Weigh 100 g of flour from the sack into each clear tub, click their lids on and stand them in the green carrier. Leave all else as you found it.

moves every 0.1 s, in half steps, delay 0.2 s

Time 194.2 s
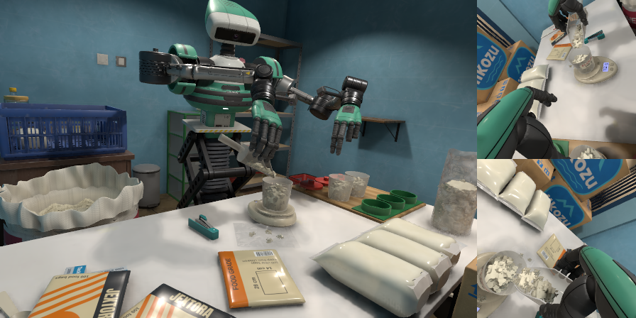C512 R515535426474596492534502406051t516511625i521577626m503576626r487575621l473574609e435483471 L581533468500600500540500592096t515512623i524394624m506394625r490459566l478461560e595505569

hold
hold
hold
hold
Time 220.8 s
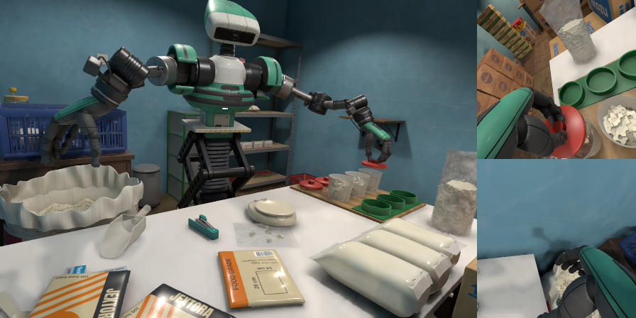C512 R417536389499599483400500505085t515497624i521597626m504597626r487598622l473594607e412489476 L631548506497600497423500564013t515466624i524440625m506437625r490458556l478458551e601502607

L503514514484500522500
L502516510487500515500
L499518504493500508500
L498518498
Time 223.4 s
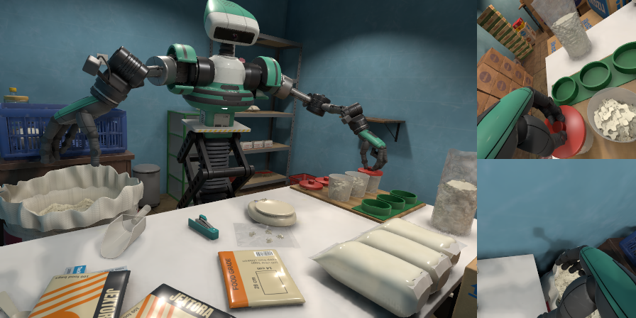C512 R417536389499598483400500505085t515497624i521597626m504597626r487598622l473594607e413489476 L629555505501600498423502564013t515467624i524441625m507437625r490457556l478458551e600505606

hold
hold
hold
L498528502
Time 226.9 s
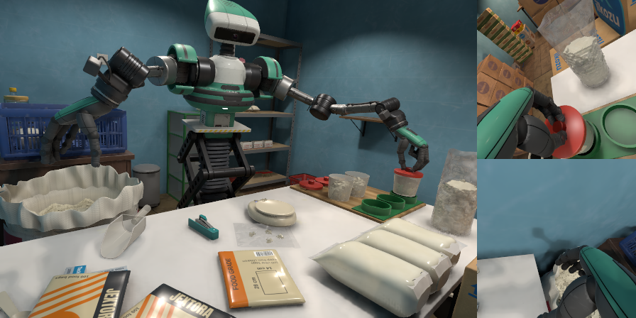C512 R417536389499599483400500506085t515497624i521597626m504597626r487598622l473594607e412489476 L649549481500600500423500564013t515467624i524440625m506437625r490457556l478458551e596506575

L500510500
L498510500
L498510500
L500510500
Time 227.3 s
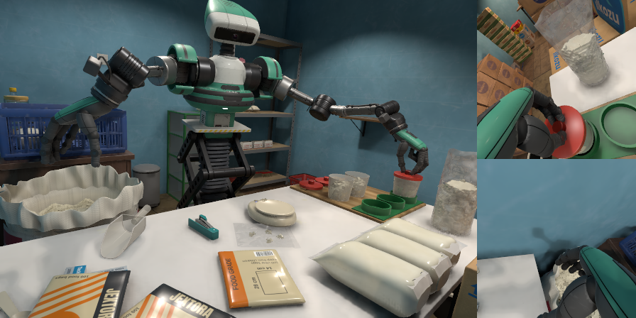C512 R417536389499599483400500506085t515497624i521597626m504597626r487598622l473594607e412489476 L649551481500600500423500564013t514467624i524440625m506437625r490457556l478458551e596507575

L500510502
L500508502
L500506502
L500506500
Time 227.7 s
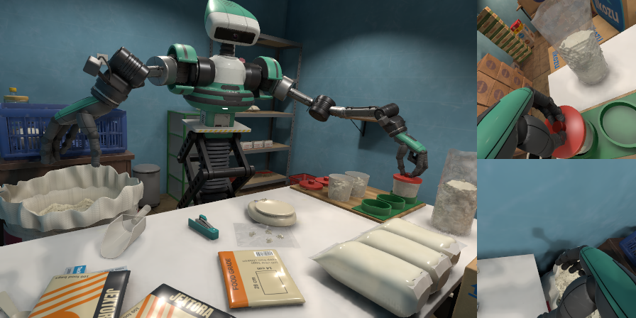C512 R417536389499599483400500506085t515497624i521597626m504597626r487598622l473594607e412489476 L649553481500600500423500564013t514467624i524440625m506437625r490457556l478458551e595508575

L498506500e502496500
L500498500
hold
hold
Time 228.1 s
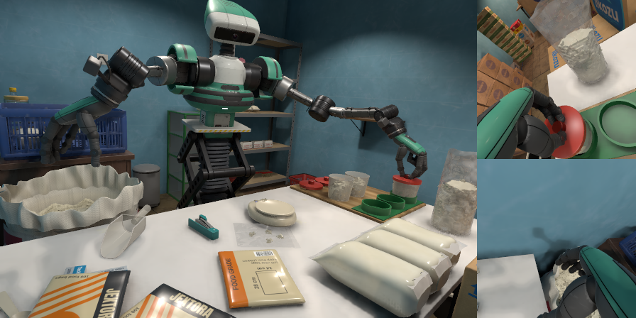C512 R417536389499599483400500506085t515497624i521597626m504597626r487598622l473594607e413489476 L649554481500600499423500564013t514467624i524441625m506437625r490457556l478458551e595508575

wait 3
Lt502482494i499508497m500509497
Lt501495498i500502499m500503499
Lt500501500i500499500m500499500
Lt500501500i499499500m500499500
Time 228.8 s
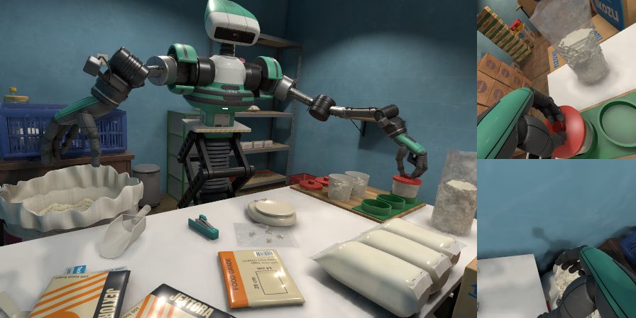C512 R417536389499599483400500506085t515497624i521597626m504597626r487598622l473594607e413489476 L649554481500600500423500564013t514467624i524440625m507437625r490457556l478458551e596507575

Lt500501500i499498500m500498500
Lt500502500i500497500m500498500
Lt500504500i500494500m500495500r500501502l500501501
Lt500505500m500497500r500500504l500502504
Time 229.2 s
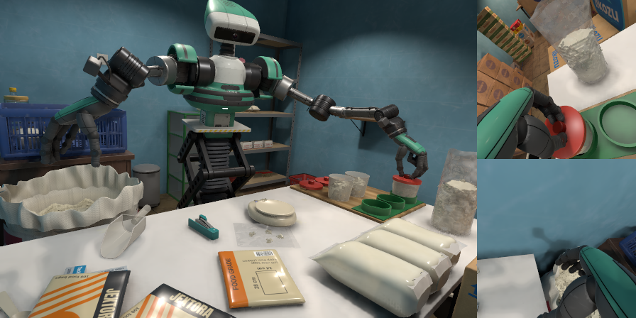C512 R417536389499599483400500506085t515497624i521597626m504597626r487598622l473594607e413489476 L649554481500600500423500564019t514470624i523438625m506434625r490457556l478458551e596507575

Lt501503500m500499500r500501503l501503504
Lt501501500m500501500r500502506l501501505
L498496500t501503500i500497500m500498500
L498484500t500509500i500491500m500492500r500501505l500500503
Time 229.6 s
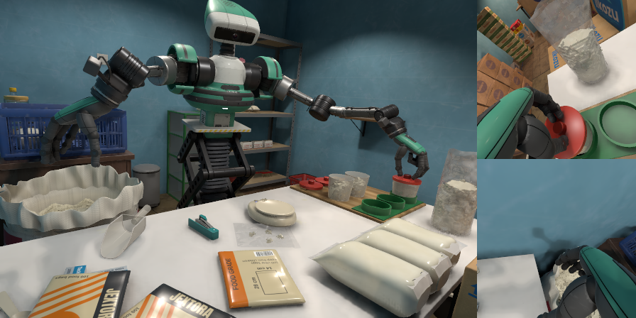C512 R417536389499599483400500506085t515497624i521597626m504597626r487598622l473594607e413489476 L649554481500600500423500564027t515474624i523433625m506432625r490458560l478461555e596507575

L497470503t500511500i500489500m500489500r500500502
L490454508r500500502l500500502
L473450516
L444466535
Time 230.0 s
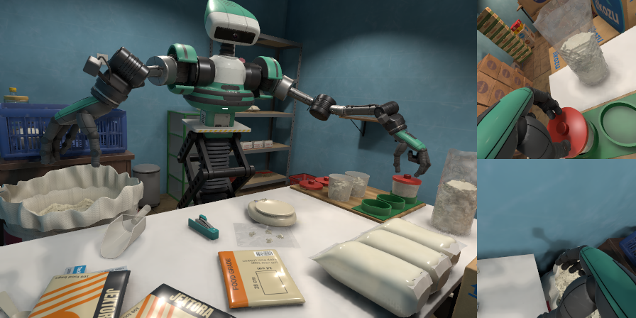C512 R417536389499599483400500506085t515497624i521597626m504597626r487598622l473594607e413489476 L648549482500600500423500564047t515484624i523422625m507422625r490460565l478461558e597506576

L418488548
L406500557
L404500557502498502500
L402502558
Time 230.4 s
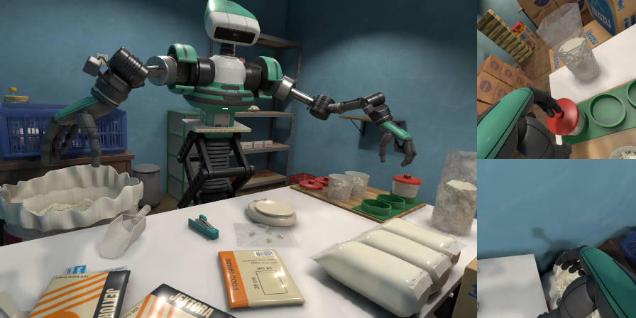C512 R417536389499599483400500506085t515497624i521597626m504597626r487598622l473594607e413489476 L634544490501600499423501564049t515485624i523421625m507421625r490460566l478461559e599507589

L402502558
L402502558
L404502557
L408508557
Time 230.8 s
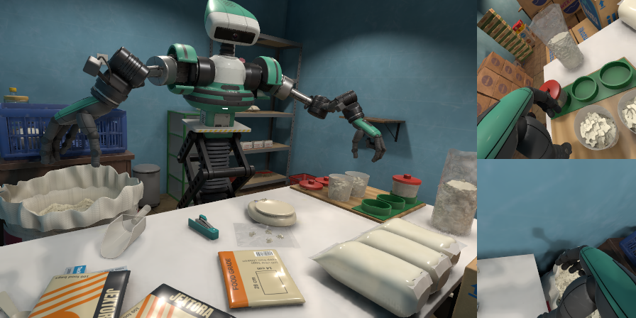C512 R417536389499599483400500506085t515497624i521597626m504597626r487598622l473594607e413489476 L616544500501600500423501564050t515485624i523421625m507421625r490460566l478461559e600507599

L415516553
L432534543
L450554535
L469570525
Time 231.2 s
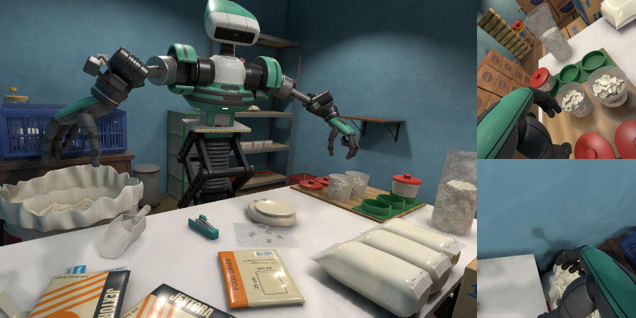C512 R417536389499599483400500506085t515497624i521597626m504597626r487598622l473594607e413489476 L598546510501600500423501564050t515485624i523421625m507421625r490460566l478461559e600505609

L482572520
L491558514
L494536509
L497516503
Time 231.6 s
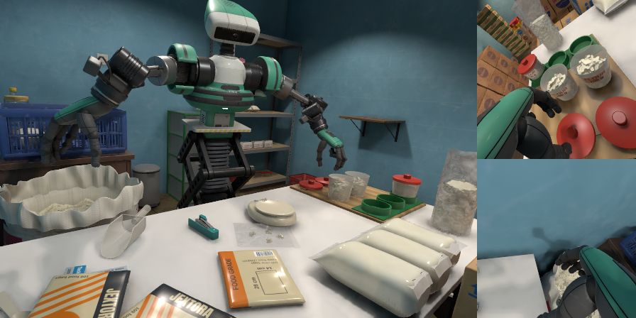C512 R417536389499599483400500506085t515497624i521597626m504597626r487598622l473594607e413489476 L592560515500600501423500564050t515485624i523421625m507421625r490460566l478461559e598507613

hold
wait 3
L500500500t500496500i500503500m500504500
L502504500t500495500i500502500m500502500l501500500
L502510498t501486498i500506499m500506498r500500498l501500498
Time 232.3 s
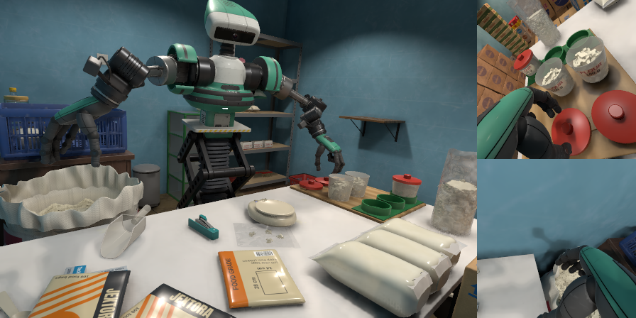C512 R417536389499599483400500506085t515497624i521597626m504597626r487598622l473594607e413489476 L592564516500600501423500564050t515485624i523421625m507421625r490460566l478461559e597509614

L502512498498500500500t500498500i500501500m500502500r500499500l501500500
L502512498t500491499i500505500m500506499r500500499l500500499
L504510499t499506501i500499501m500499501r500500501l500500501
L502510500t500503501i500500501m500500501
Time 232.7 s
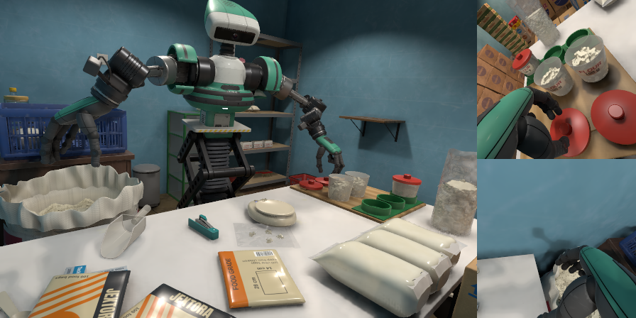C512 R417536389499599483400500506085t515497624i521597626m504597626r487598622l473594607e413489476 L592565515500600500423500564036t515477624i524425625m506426625r490460565l479461559e597509614

L502512500t500504501i500501500m500500501
L500512500
L500512500
L500510500
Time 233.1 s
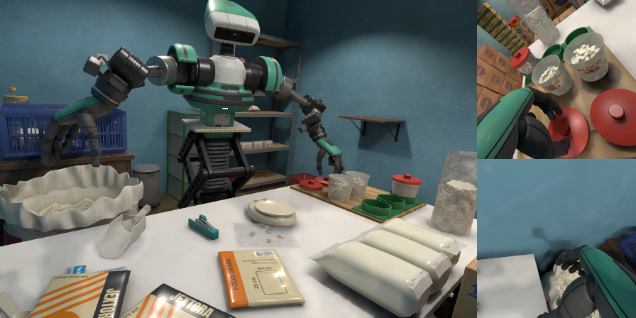C512 R417536389499599483400500506085t515497624i521597626m504597626r487598622l473594607e413489476 L593567515500600500423500564038t515479625i524426626m506426626r490460566l479461559e597510613

L500508500
L500506500
L500506500
L500506500
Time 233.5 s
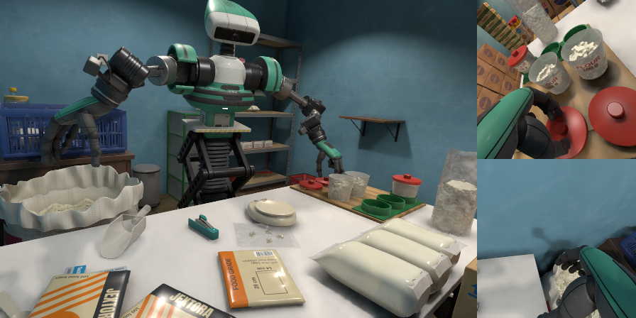C512 R417536389499599483400500506085t515497624i521597626m504597626r487598622l473594607e413489476 L593570515500600500423500564036t515479625i523428625m506427626r490460566l479461559e596511613

L500506500
L500500500
hold
hold
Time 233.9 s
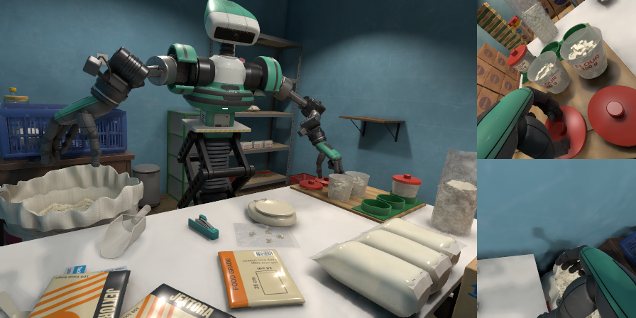C512 R417536389499599483400500506085t515497624i521597626m504597626r487598622l473594607e413488476 L593571515500600500423500564036t515479625i523428625m506428625r490460566l479461559e596511613

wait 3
Lt500495500i500503500m500503500
Lt500494500i500505500m500505500
Lt500494500m500505500
Lt500494500i500505500m500505500
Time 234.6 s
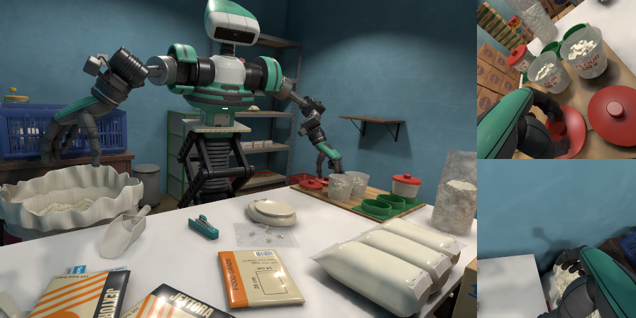C512 R417536389499599483400500506085t515497624i521597626m504597626r487598622l473594607e413489476 L593571515500600500423500564033t515477625i523429625m506429625r490460566l479461559e596511613

Lt500494500i500505500m500505500
L500500500t500494500i500505500m500505500
Lt500494500i500505500m500505500
Lt500499499i500505500m500501500
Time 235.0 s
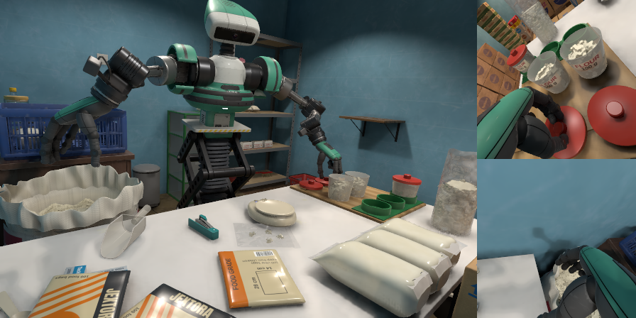C512 R417536389499599483400500506085t515497624i521597626m504597626r487598622l473594607e413489476 L593571515500600500423500564020t515471625i523436625m506436625r490460566l479461559e596511613

Li500505500
Lt500491498i500502499m500504498
Lt502480495i499505498m499508497r500500498l500500498
Lt502477493i499507497m499510496r500500497
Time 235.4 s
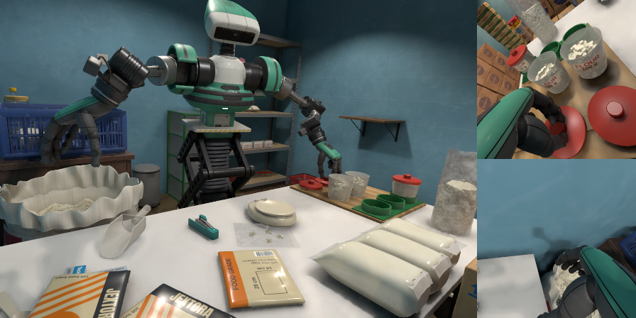C512 R417536389499599483400500506085t515497624i521597626m504597626r487598622l473594607e413489476 L593571515500600500423500564017t515471625i524440626m506437626r490460566l479461559e596511613

L500496500i498508497r500500497l501500497
L500486500i498509497m500511496r500500497
L500468500r500500497l501499498
L500442502r500500497l500500498
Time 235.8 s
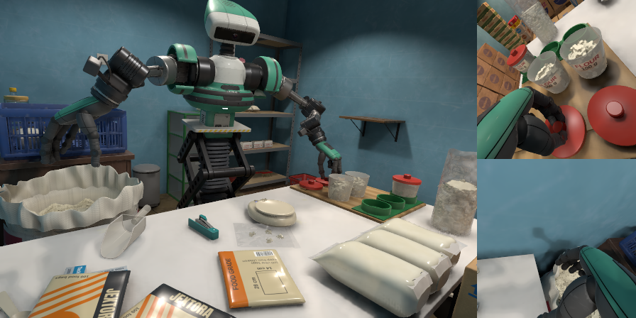C512 R417536389499599483400500506085t515497624i521597626m504597626r487598622l473594607e413489476 L593570515500600500423500564013t515467625i524440625m506437626r490460563l479461556e596511613

L502420502t502479493i498510497m500512495r500500497l500500498
L503410497t502479492i498510496l500500498
L508418488t502477491i498511496m499513494r500499497l500499498
L522440469t502476491l500499498
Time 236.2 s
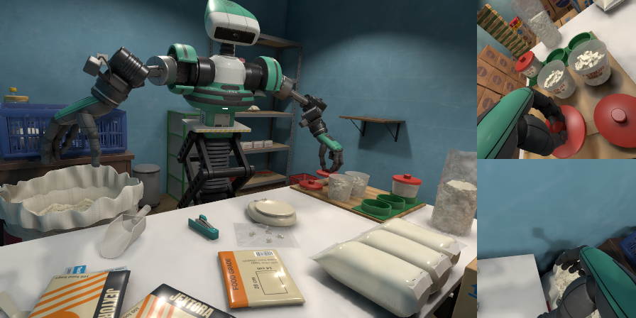C512 R417536389499599483400500506085t515497624i521597626m504597626r487598622l473594607e413488476 L593557515500600499423501564013t516467625i523440625m506437626r490460559l479460554e598506613

L537466451t502475490
L549486434m500513494r499499499l500499499
L556498427t502474490i498512495m500514494
L557502424r500499499e494518434
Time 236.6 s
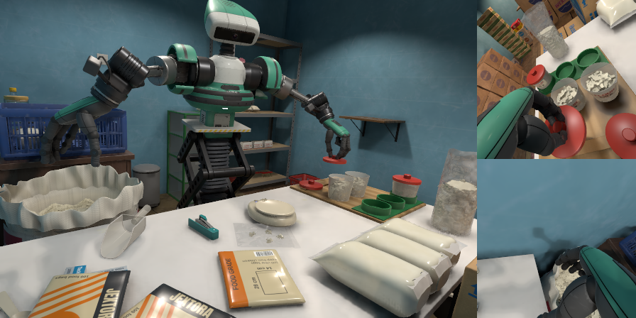C512 R417536389499599483400500506085t515497624i521597626m504597626r487598622l473594607e413489476 L597547510500600500423500564013t516467625i523440625m505438625r490459557l478459552e599507608

L553502431r500498499
L540502448
L525502466
hold
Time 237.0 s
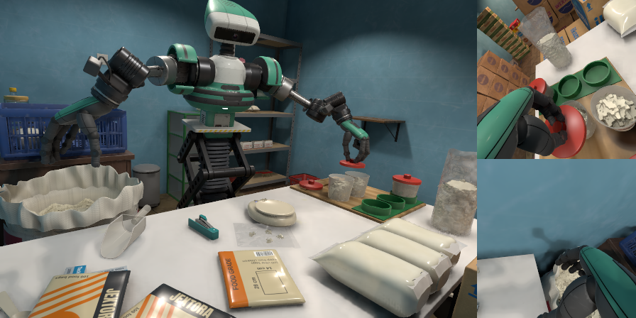C512 R417536389499599483400500505085t515497624i521597626m504597626r487598622l473594607e413489476 L608547495499600500423499564013t516467625i523440625m505438625r490458556l478458551e598511595

L503500497
hold
L500500500t501475490i498512496
L500500500
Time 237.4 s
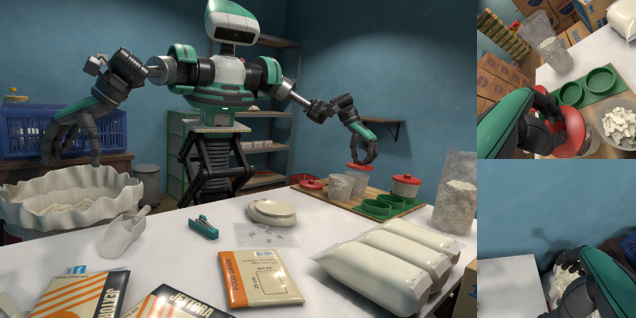C512 R417536389499599483400500506085t515497624i521597626m504597626r487598622l473594607e412489476 L612547491500600500423500564013t516467625i523440625m505438625r490457556l478458551e597512591

L502502502497500503500
L505504505492500510500
L507508513488500519500
L510512516482500522500
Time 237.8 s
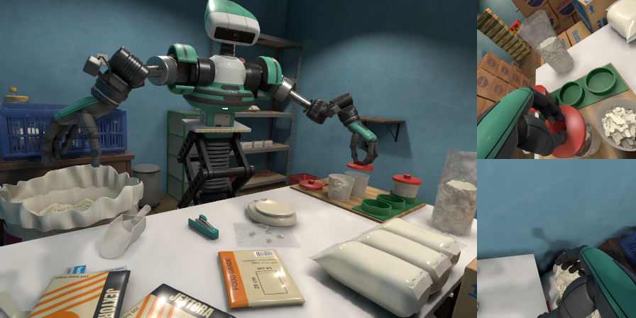C512 R417536389499599483400500506085t515497624i521597626m504597626r487598622l473594607e412489476 L612547491499600499423500564013t515467625i523440625m505438625r490457556l478458551e597512592

L509516512484500520500
L506518509489500515500
L501518504
L498516498498500502500
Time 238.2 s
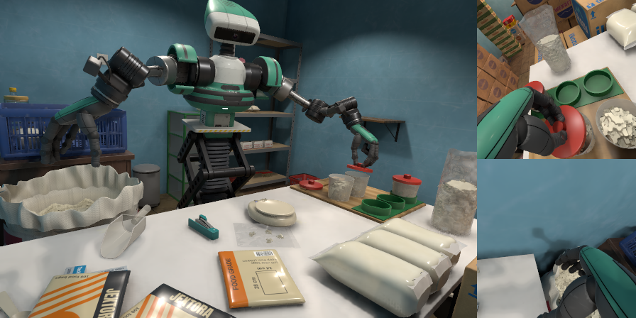C512 R417536389499599483400500505085t515497624i521597626m504597626r487598622l473594607e413489476 L613550493485598488423496564013t515467625i523440625m505438625r490457556l478458551e597512600

L492510493
L490504492
L488502492505500495500
L491504494508500488500t500475490
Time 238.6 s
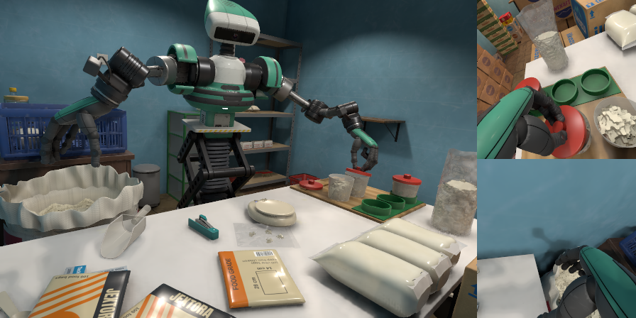C512 R417536389499599483400500506085t515497624i521597626m504597626r487598622l473594607e413489476 L613553493483598486423496564013t515467625i523440625m505438625r490457556l478458551e597513600

L492504493511500483500
L495504495513500483500
L495506497513500485500
L495506497511500485500
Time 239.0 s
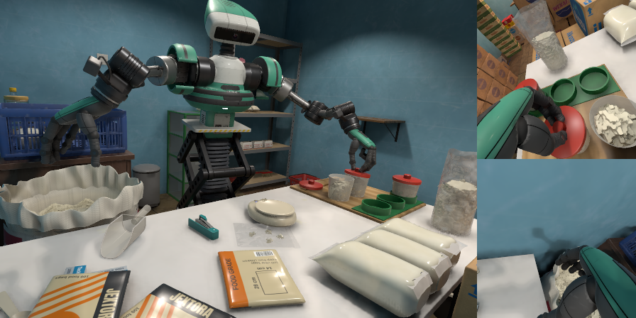C512 R417536389499599483400500506085t515497624i521597626m504597626r487598622l473594607e413489476 L611554491491599492423498564013t515467624i523440625m505438625r490457556l478458551e596514595

L495504497508500488500
L496502499505500493500
hold
L500502500
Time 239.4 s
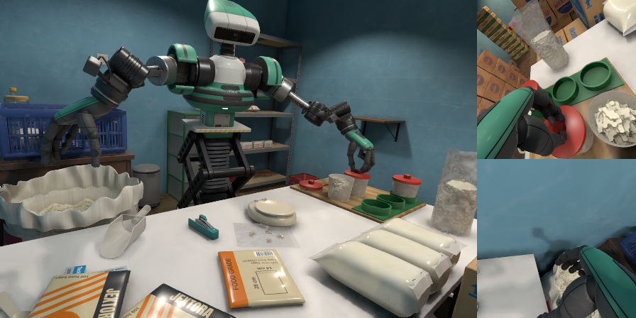C512 R417536389499599483400500506085t515497624i521597626m504597626r487598622l473594607e413489476 L610555491499600499423500564013t515467624i523440625m505438625r490457556l478458551e595515592

hold
hold
L500508500
L500512500
L500518502
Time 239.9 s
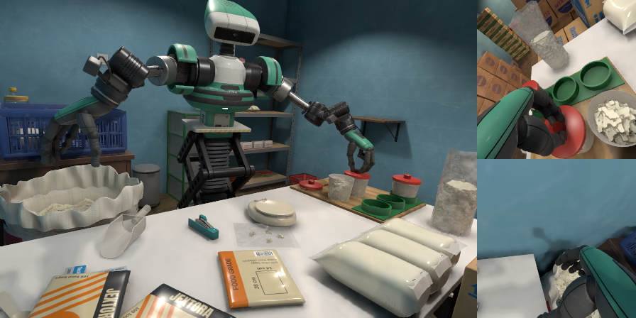C512 R417536389499599483400500506085t515497624i521597626m504597626r487598622l473594607e413489476 L610555491500600500423501564013t515467624i523440625m505438625r490457556l478458551e595515592

L500522502
L500528502
L500532500
L500532502t503473490m500513495
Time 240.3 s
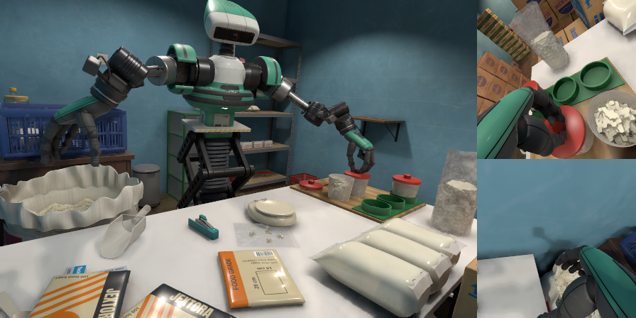C512 R417536389499599483400500506085t515497624i521597626m504597626r487598622l473594607e413489476 L610555491501600499423501564013t514467624i523440625m505438625r490457556l478458551e595515592

hold
hold
hold
hold
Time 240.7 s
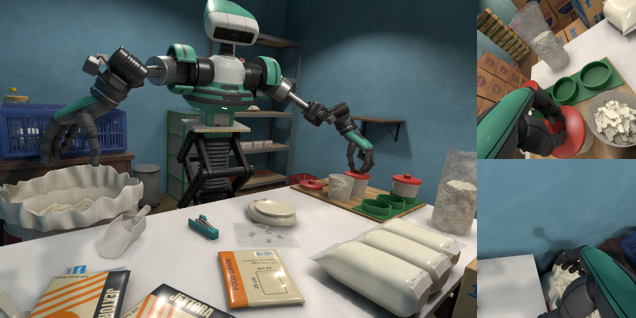C512 R417536389499598483400500506085t515497624i521597626m504597626r487598622l473594607e413489476 L610555491501600499423501564012t514467624i523440625m505438625r490457556l478458551e595516592

L500526502
L500520500
L500508500
L500492500
L500470500e508484498
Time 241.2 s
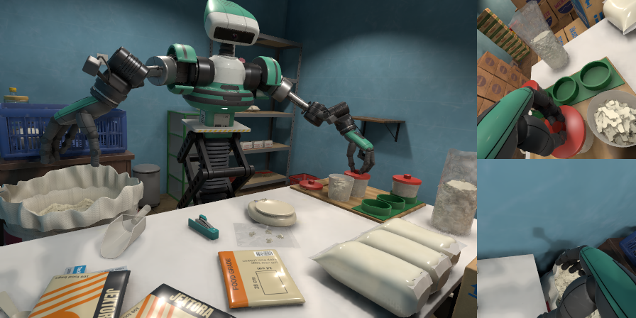C512 R417536389499599483400500506085t515497624i521597626m504597626r487598622l473594607e413489476 L610555491500600499423501564012t514467624i523440625m505438625r490457556l478458551e595516592

L502446498
L508442488
L519454475
L535476456
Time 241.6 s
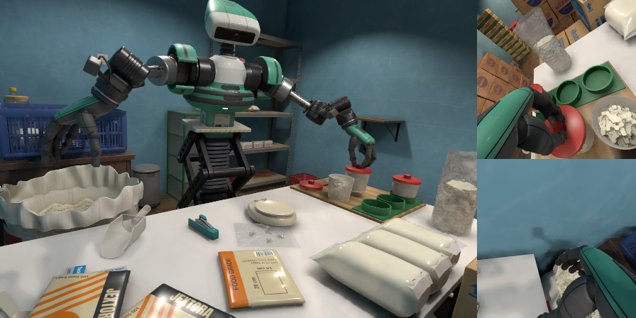C512 R417536389499599483400500506085t515497624i521597626m504597626r487598622l473594607e413488476 L611547490500600500423500564013t515466625i523440625m505437626r490457556l478458551e597513590

L547494443
L552506436
L552506436
L550504436
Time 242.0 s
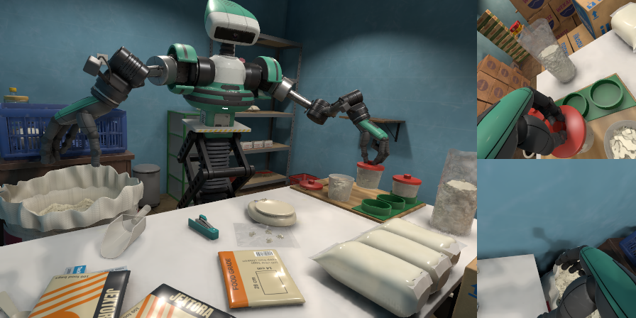C512 R417536389499599483400500506085t515497624i521597626m504597626r487598622l473594607e413488476 L620545479500600500423500564013t515466625i523440625m505437626r490457556l478458551e595512579

L547504441
L535504456
L523502473
L512500487
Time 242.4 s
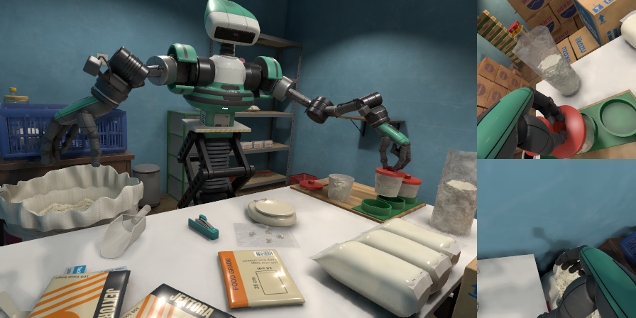C512 R417536389499599483400500506085t515497624i521597626m504597626r487598622l473594607e413488476 L629546468499600500423499564013t515466625i523440625m505437626r490457556l478458551e591509566

hold
L500498500500500498500
hold
hold
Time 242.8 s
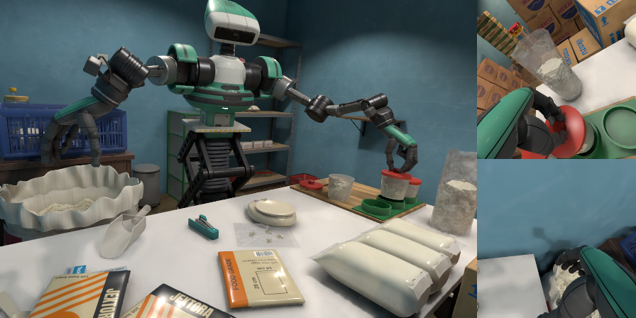C512 R417536389499599483400500506085t515497624i521597626m504597626r487598622l473594607e413488476 L630546466500600500423500564013t515466625i523440625m505437626r490457556l478458551e590508564

hold
hold
hold
hold
